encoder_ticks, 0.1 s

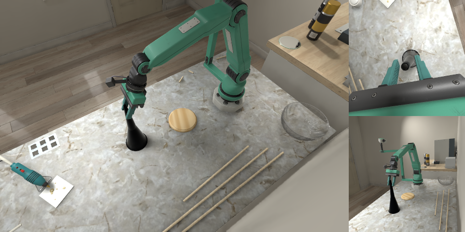R joints 5 17 92 46 0, 550 -49 251, 42 -4 -91, -9 -100 0, 37. Camera 645 422 871, -32 -47 -82, -83 55 0
2106,2246,3094,2567,2047,37

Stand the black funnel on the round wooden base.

2106,2269,3094,2545,2047,35
